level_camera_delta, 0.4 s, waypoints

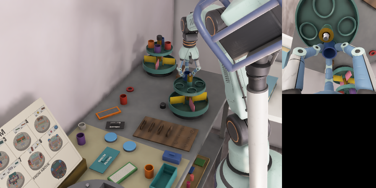R 199 840 1344, 0 100 -1, -87 1 50, 32, tips 0 -22 147, 21 12 146, -22 13 146. Base. Camera 1025, -2 58 81, 100 3 0

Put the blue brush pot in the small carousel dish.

R500489500500500500518t500486500i510506500m490506500
